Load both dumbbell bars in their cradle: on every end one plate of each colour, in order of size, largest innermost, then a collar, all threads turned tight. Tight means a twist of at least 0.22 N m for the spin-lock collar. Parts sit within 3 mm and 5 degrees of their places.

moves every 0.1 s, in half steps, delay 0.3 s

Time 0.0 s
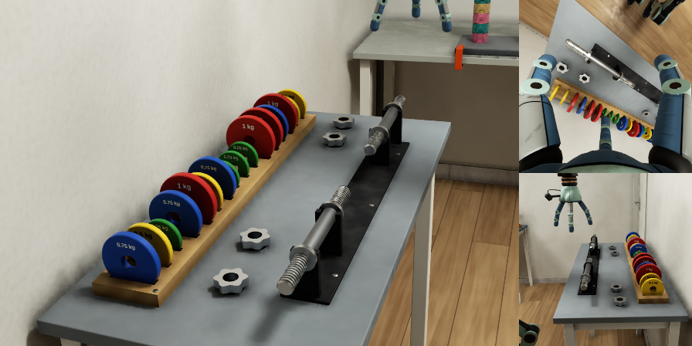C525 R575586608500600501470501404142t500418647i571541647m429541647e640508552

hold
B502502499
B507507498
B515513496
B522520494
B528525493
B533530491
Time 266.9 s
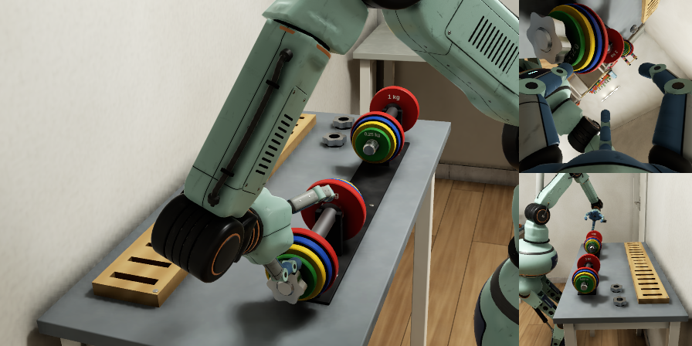C525 R504619459540540582500410543104t500441647i552530646m448530646e529531439

R487560510t500489499
R460548519t500491499
R444528526t500497500
R444498526t500502500
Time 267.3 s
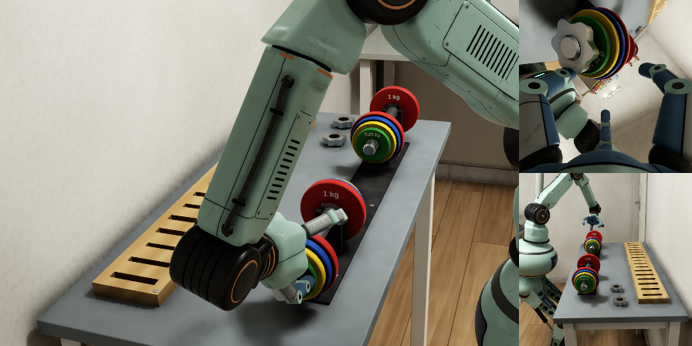C525 R508630458541540582499410544104t500441647i552530646m448530646e525536436

R454472522t500505501
R470452515t500507501
R490442507t500510501
R518442496t500511501
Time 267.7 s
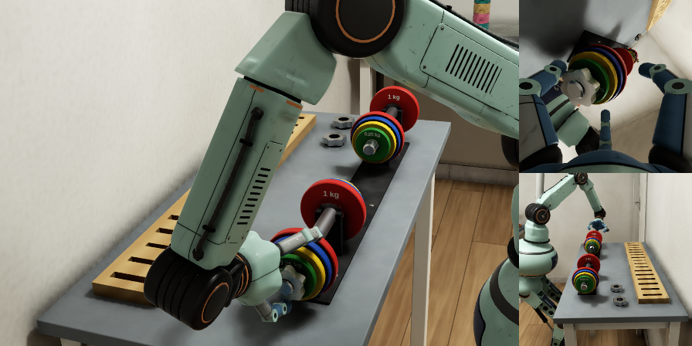C525 R497633463541540582500410544110t500431645i552530646m448530646e521541439

R544452485t500510501
R561478480t500506501
R561500480t500500501
R543518484t500497500
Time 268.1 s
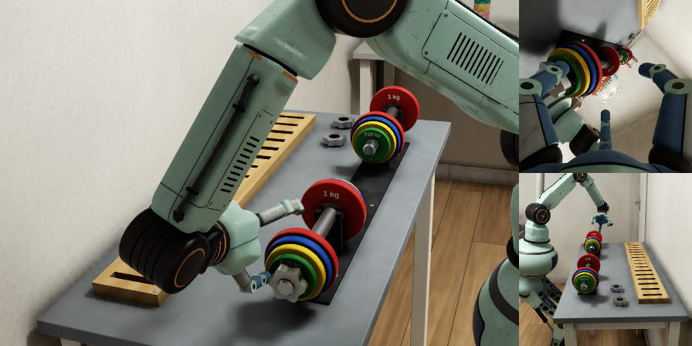C525 R495622464540541582503410543103t500442646i552530646m448530646e526533440

R526528489t500494500
R514532495t500492500
R507532499t500489500
R499534501t500486500
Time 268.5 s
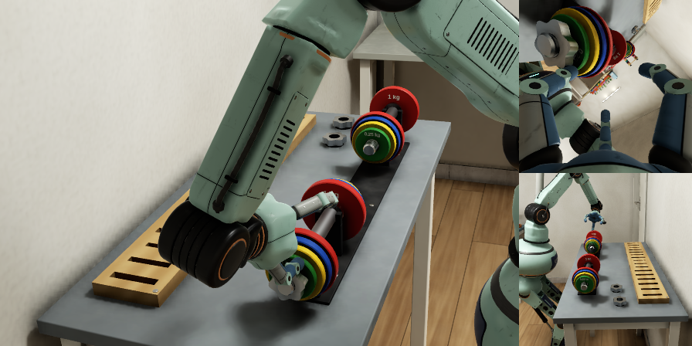C525 R506622460540540582501410544099t500449647i552530646m448530646e529531438

R496536501t500495500i494497500m506497500
R502520490t500510499i489494500m511494500
R506506475i489494500m511494500
R496502467494502497500t500508500i495497500m505497500
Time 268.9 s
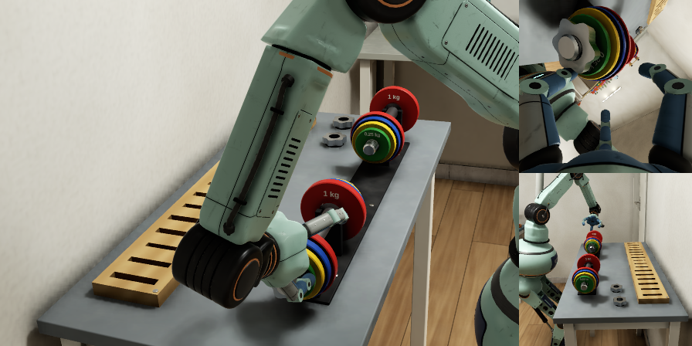C525 R508629459541540582499410544103t500442647i552530646m448530646e526534437

R482504464487504490500t500503500i496497500m504497500
R472506465483506486500t500502500i496497500m504497500
R472506468482506481500t500509499i486491498m514492498
R474510475479506478500t500504500i496498500m504498500
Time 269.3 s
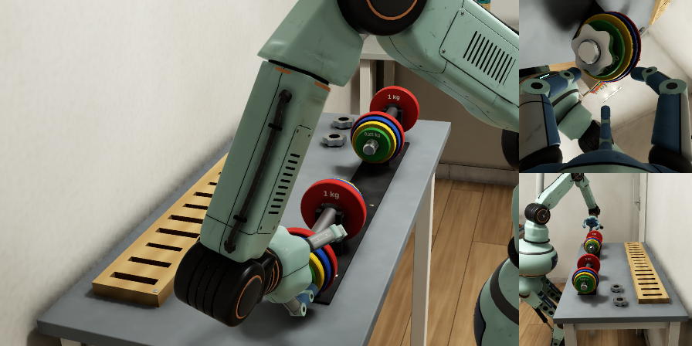C525 R508630454542541581498412547079t500454647i542524646m458524646e526536434

R476514484476508478500t500499500i502501500m498501500
R479516495476508478500
R482520504476508478500t500497500
R483520505475508477500
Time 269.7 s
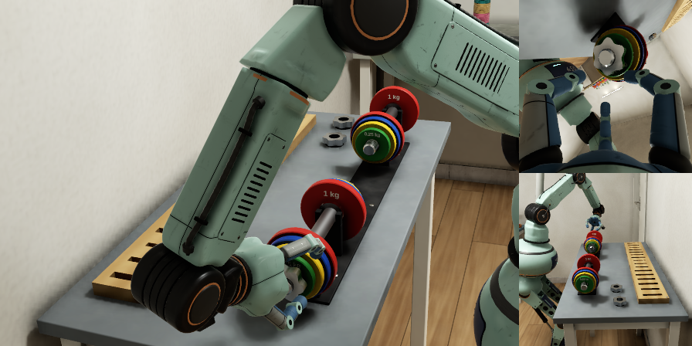C525 R503632447552546572488420559063t500460646i534519646m466519646e521542434

R483520505475508477500
R481520507475508477500
R484518507478506480500
R491512503486504488500
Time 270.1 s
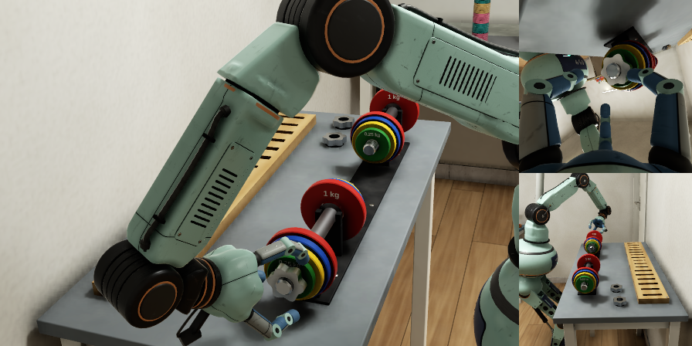C525 R499636447564547560479435573072t500456646i538522646m462522646e516549438

R499504501
hold
R500500500500500500500
R501502501
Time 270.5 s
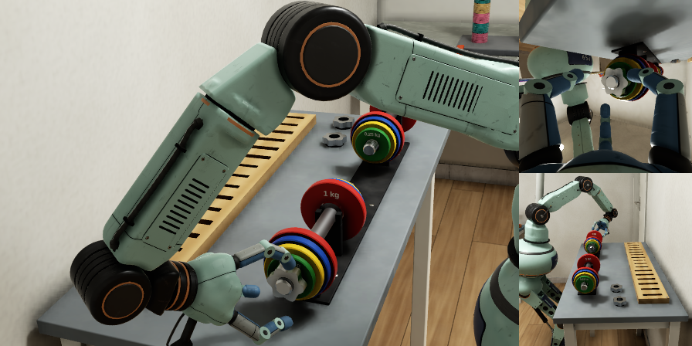C525 R496640448572546551475448582072t500456646i538522646m462522646e513553440

R508508509
R517516517t500506500i495497500m505497500
R522518520t500512500i490494500m510494500
R521514516t500512500i490495500m510495500
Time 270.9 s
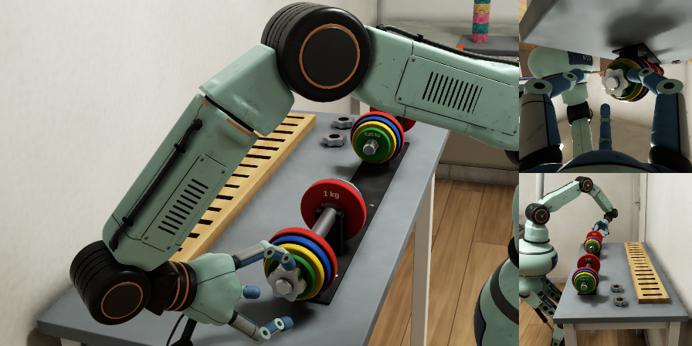C525 R497640449572546551475448582072t500456646i538522646m462522646e513553441

R513506510t500510500i490495500m503499500
R504502507t500503499i492496498m509496498
R500498508t500511495i479489492m522489492
R500496508t500520490i467483483m535483483
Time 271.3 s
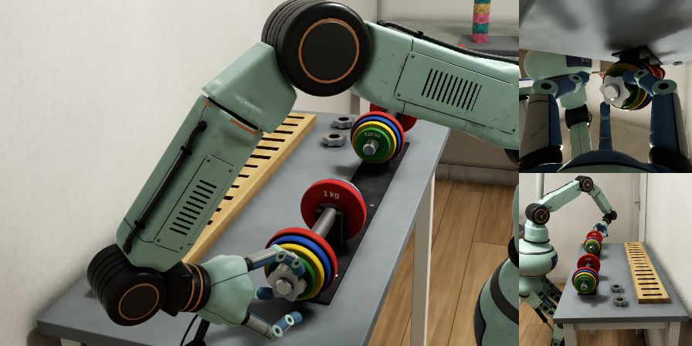C525 R501643452572546551475448582055t500468646i532518647m466518647e513552442

R498496507t500521490i465483481m538483481
R498496504t500512494
R499498501t500501500i467490484m535490484
R500498503501500501500t500498501i469493486m532493486
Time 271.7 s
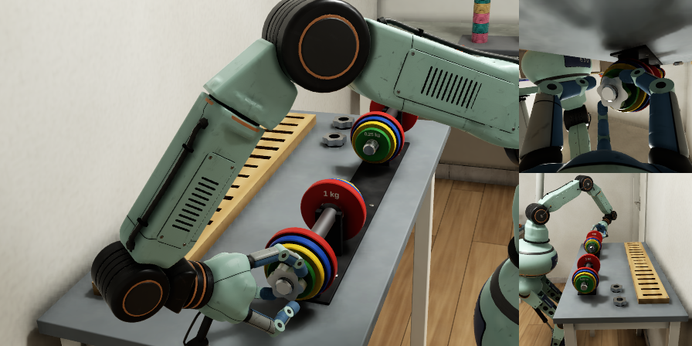C525 R501643454572546551475448582038t500485639i531510645m467510645e513551443

R500498503505500511500t500497502i471494488m530495488
R499498501509500524500i473496490m528496490
R500498500512500530500i473497490
R501500501512498530500t500501500i474499491m527496491
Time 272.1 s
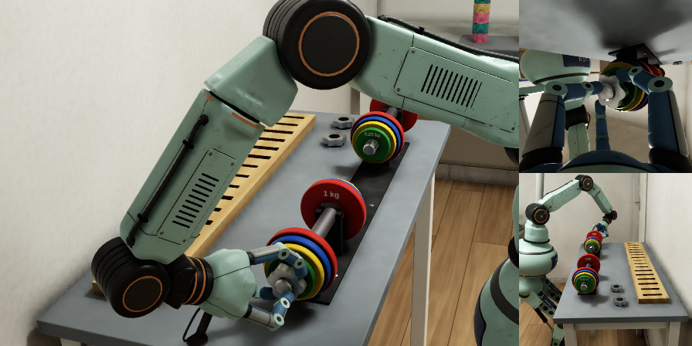C525 R501642455571547552476447581036t500486638i531507645m468507645e514550443

R501500501512498533500m526496491
R501500501512500533500i475500491m525496491
R501500501513500531500t500501500i475501492m524496492
R500500500513500531500t500500499m523495492
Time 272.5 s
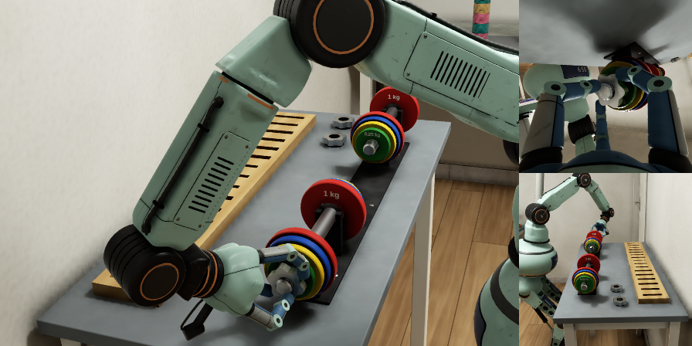C525 R501642455560557556488436576038t500484640i531506645m468508645e519542443

R501500501512498533500i476502493
R501498501512498533500m523493493
R501498501513500534500t500503499i473501491m526491491
R501500501513500534500t500505498i470500489m528489489
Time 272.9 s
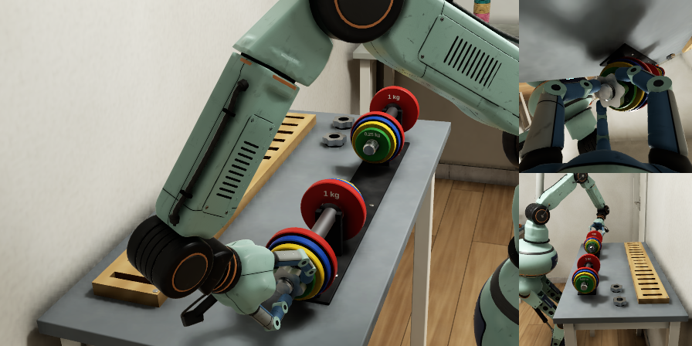C525 R501642455547563562504429570038t500483640i531506645m468510645e523536441

R500500503513498534500t500505498i469501488m528488488
R499502501512498530500i470502489
R499502501508500520500t500503499i471503490m528488489
Ri472504490m527487490
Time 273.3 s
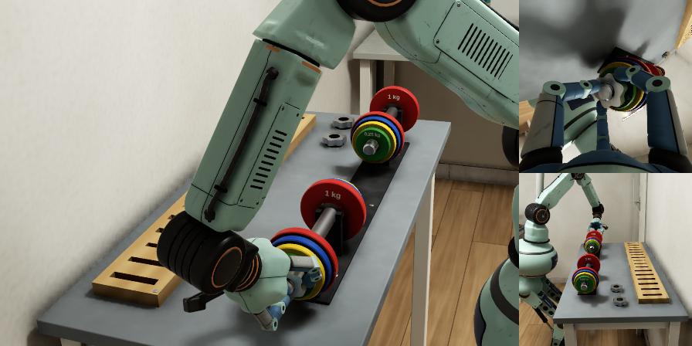C525 R501642455531567568521426563038t500484640i530504645m467510644e528531440

Rt500501499i472505490m526487490
Ri473506491m525487491
Rt500501500i473507491m524487491
Rt500501500m525487491
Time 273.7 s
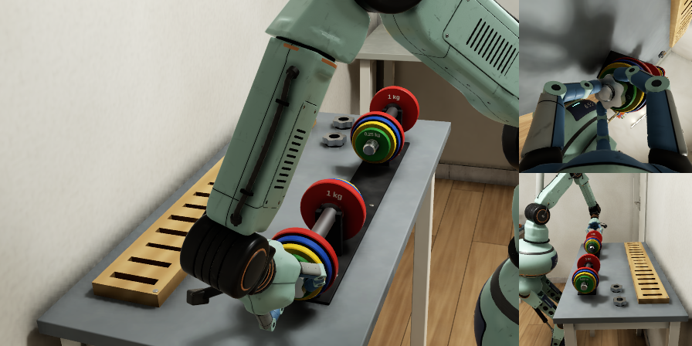C525 R500642455525567570529426560038t500485639i530504645m466511645e529531439

Ri485500496m514492496
R499502499500498500500t500500499i499500500m502499500
R499504496500498497500t500498500i502501500m499501500
R499504496499500496500t500496500i503502500m498502500
R499504496499500496500t500487503i507508500m494507500
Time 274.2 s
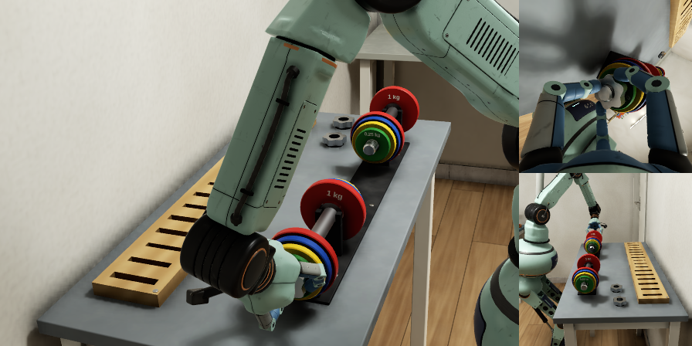C525 R500642455525567570528426561039t500484639i531505645m465511645e529531439

R500504494497500494500t500480505i510514500m492511501
R500504494497500494500t500480505i507515500m496509501
R500504494497500494500t500486504i502509501m502504501
R497500491496500493500t500492502i499504501m503501501
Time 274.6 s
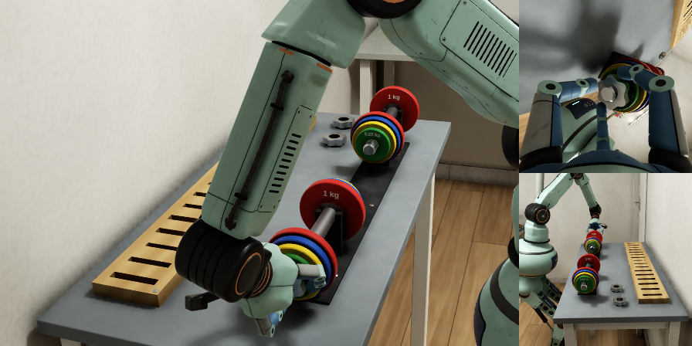C525 R500643453527567569525425562059t500471642i538513646m460517646e528532438

R492490486495500489500i498501501
R489478480493500484500m501501500
R486466477493500481500
R489448480495500486500
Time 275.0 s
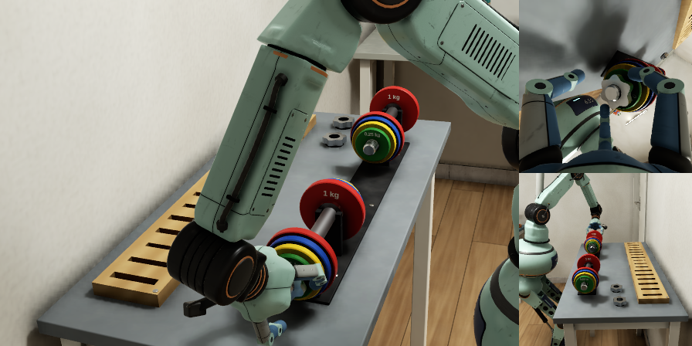C525 R500643451531567567520426564073t500457646i539522647m461522647e527533438

R495424489496500493500
R500406497
R501402501
R500410500t500499500
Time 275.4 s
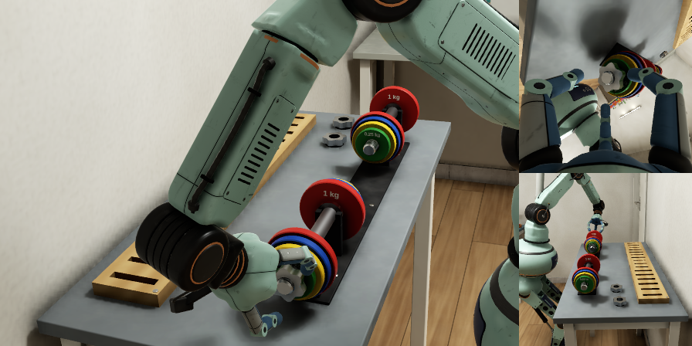C525 R498631447538566565513427567072t500456646i539522647m461522647e529530439

R500428500
R500450500
R499478501
hold
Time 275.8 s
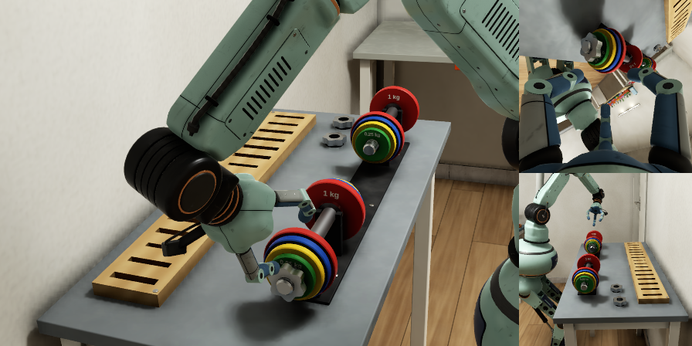C525 R498612447538567564513427567073t500456646i539522647m461522647e537522443

R500502500501500499500
hold
R500500500 B500499500
B500497500
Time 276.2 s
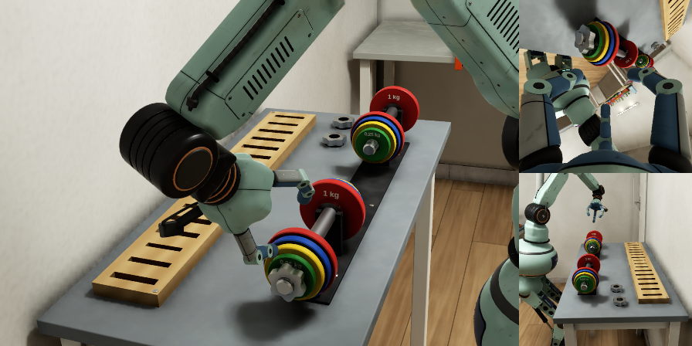C525 R498609447538566565513427567073t500456646i539522647m461522647e538521443

B500495500
B500492500
B500489500
B500486500
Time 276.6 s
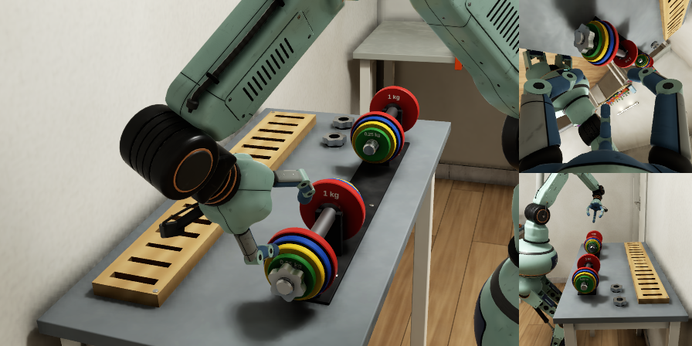C525 R498609448538566565513427567073t500456646i539522647m461522647e538521444

B500484500
B500481500
B500479500
B500476500
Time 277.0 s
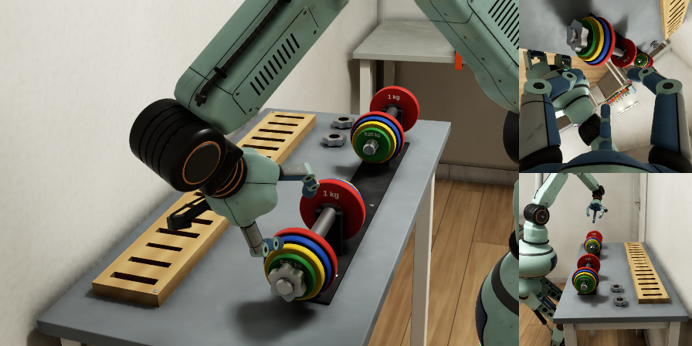C525 R500609454538566565513427567073t500456646i539522647m461522647e541521449

B500474500
B500472500
B500470500
B500468500
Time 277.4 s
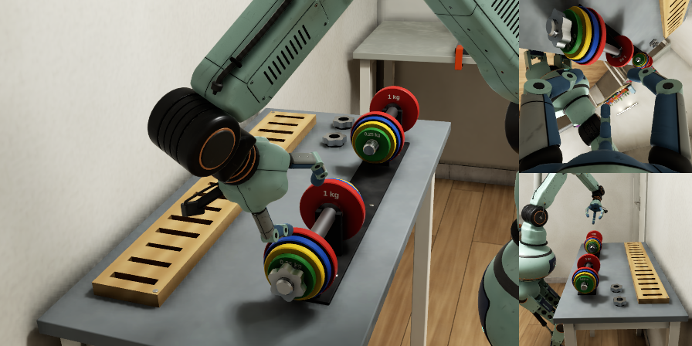C525 R504609463538566565513427567073t500456646i539522647m461522647e544521459

B500467500
B500465500
B500464500
B500463500
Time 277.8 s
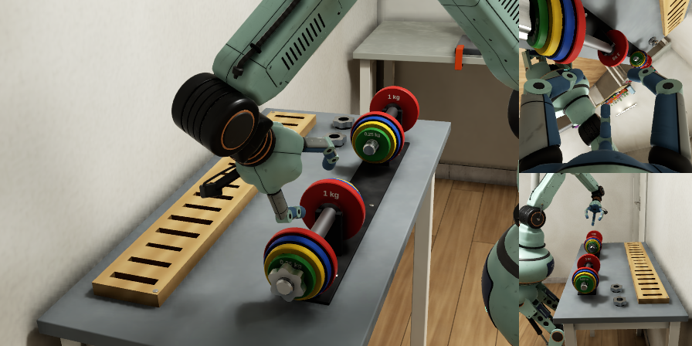C525 R509609476538566565513427567073t500456646i539522647m461522647e550521472

B500462500
B500461500
B500461500
B500460500
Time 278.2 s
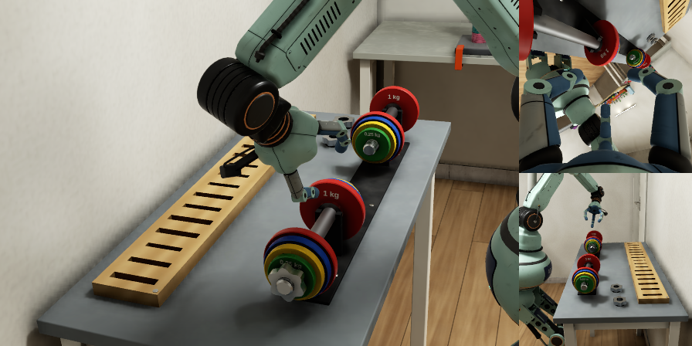C525 R515609491538566565513427567073t500456646i539522647m461522647e556521486

B500460500
B500460500
B500461500
B500461500
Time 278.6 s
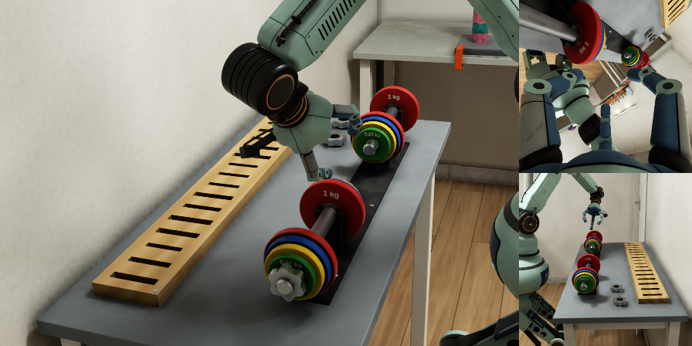C525 R522609507538566565513427567073t500456646i539522647m461522647e562521502

B500462500
B500463500
B500464499
B500465499
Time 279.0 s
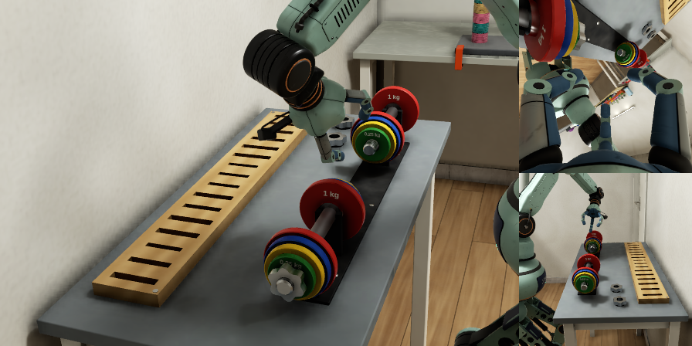C525 R528609523538566565513427567073t500456646i539522647m461522647e569521518

B500467500
B500469501
B500471500
B500473500
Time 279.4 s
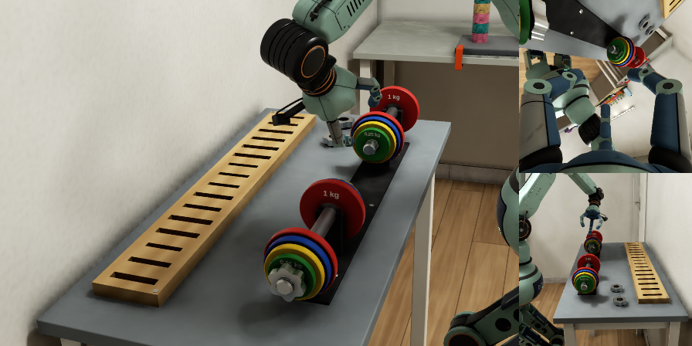C525 R534609537538566565513427567073t500456646i539522647m461522647e574521532

B500475500
B500477500
B500480500
B500482500
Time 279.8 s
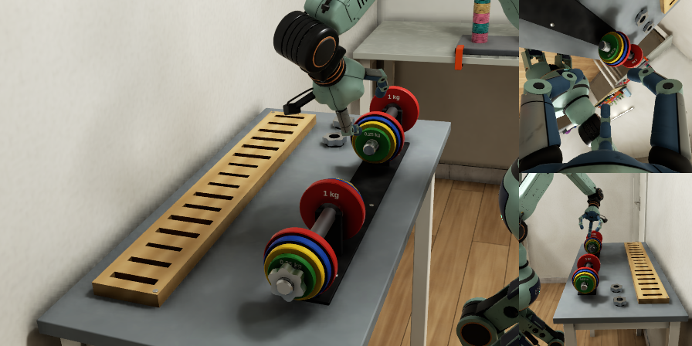C525 R539609548538566565513427567073t500456646i539522647m461522647e579521544

B500485500
B500487500
B500490500
B500493500
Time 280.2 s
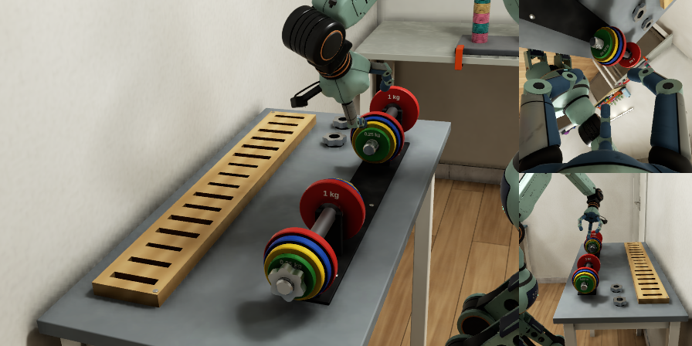C525 R542609555538566565513427567073t500456646i539522647m461522647e582521551

B500496500
hold
hold
R500500503499498499500t500501500i499500500m501499500
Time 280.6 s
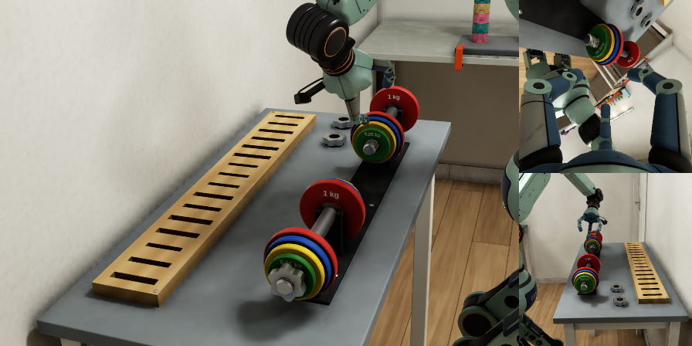C525 R543609559538566565513427567073t500456646i539522647m461522647e583521554

R501500521493488490500t500503500i496498499m504498499
R501500541486476480500t500506500i491495499m508495499
R500502552482470473500t500502500i497499500m503499500
R502508557479466470500t500498501i502502501m498501501
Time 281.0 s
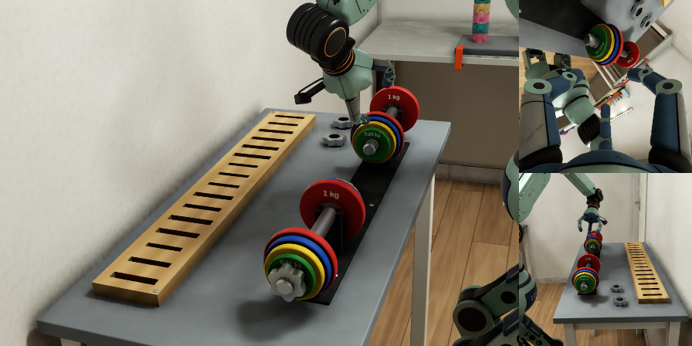C525 R543609560538566565508428569070t500457646i537521647m462522646e584520555

R502512562478462468500
R503514567477460467500t500498500
R501516568477460467500
R500516564479460467500
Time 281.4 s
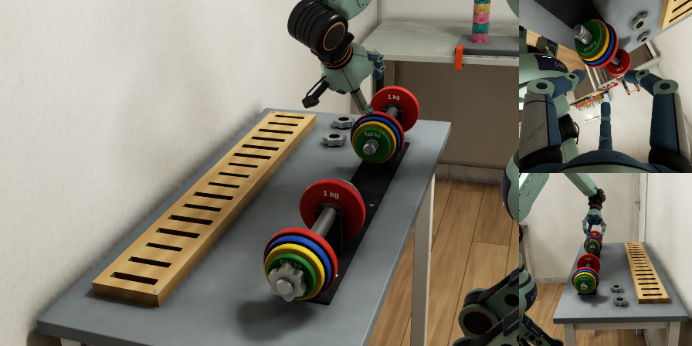C525 R543611573536567565474440576067t500457647i536521647m464521647e586518561

R502516559481460468500
R502516559479462470500
R501518565479460467500
R501520568478456466500
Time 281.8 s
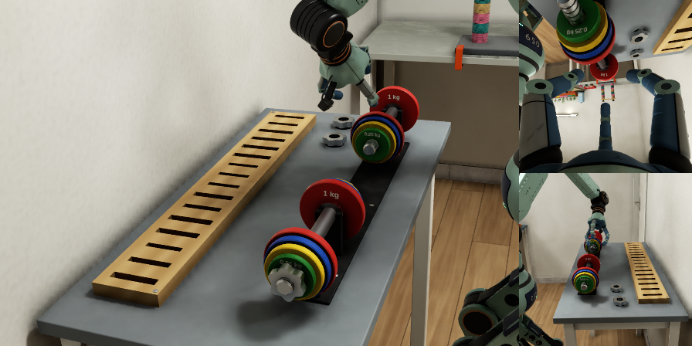C525 R543614587534569564439463571069t500457647i536522647m463521647e587516567

R503520567479456467500
R502518562481458468500
R502520562482458467500
R500522564482458467500
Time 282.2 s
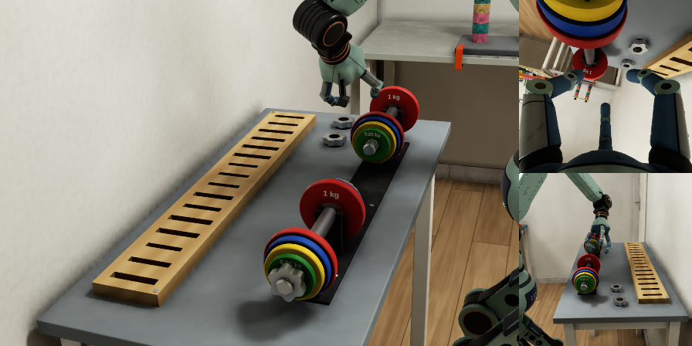C525 R544618601531570564414492551069t500457647i536522647m463521647e588516572

R500522564482458467500
R501522565481456466500
R502522562481458468500
R502522559482458470500
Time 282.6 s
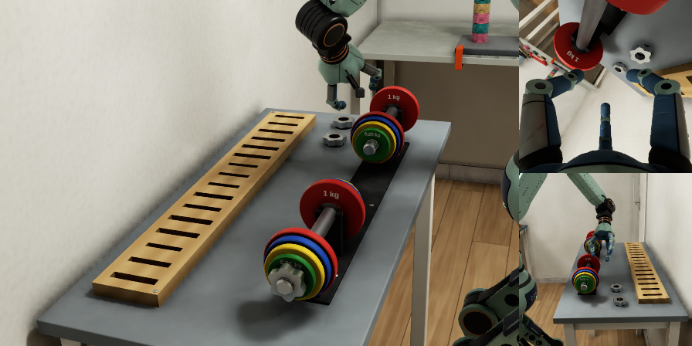C525 R544623615529571564404520521069t500457647i536522647m463521647e587517577

R502524559484456469500
R501526565484454466500
R500526564484456466500
R500526558485458470500
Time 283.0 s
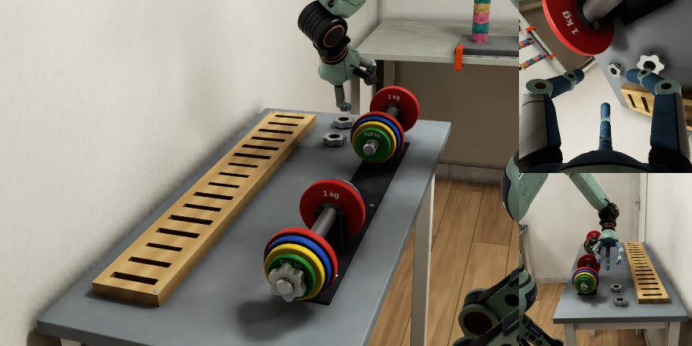C525 R544628629526573563411544486069t500457647i536522647m463521647e586518583

R502526557485458470500
R503526555485460470500
R500530552486460471500
R500534550488460473500
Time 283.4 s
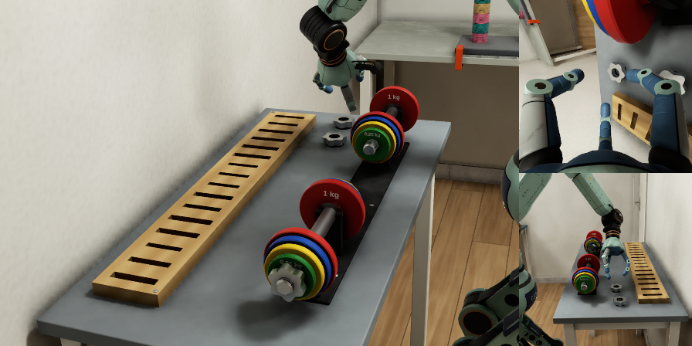C525 R544634642524574562434560455069t500457647i536522647m463521647e583521589

R501536541488462473500
R499534531489466477500
R500522517495480486500
R500508506499492496500
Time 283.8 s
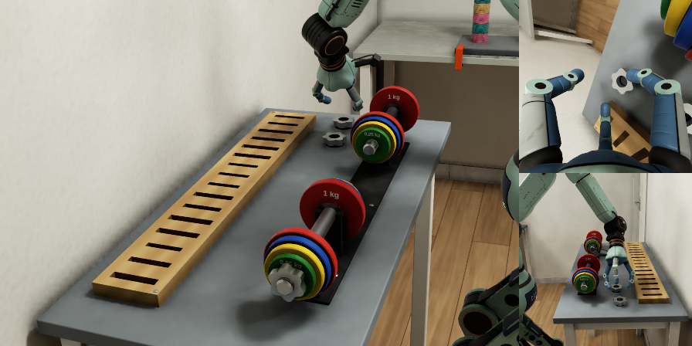C525 R544641653522575562465565433069t500457647i536522647m463521647e580525595

hold
hold
R501516499500502500500
R501532499
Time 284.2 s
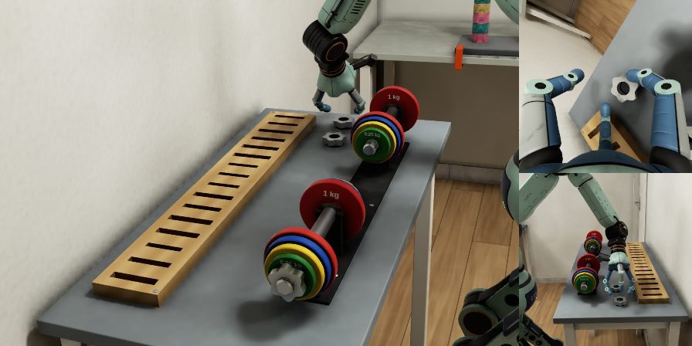C525 R544644655521576562475565429069t500457647i536522647m463521647e579527597

R501538499
R501534499t500506500i494496500m505497500
R500524500t500512500i489493500m511494500
R500512500t500512500m511494500
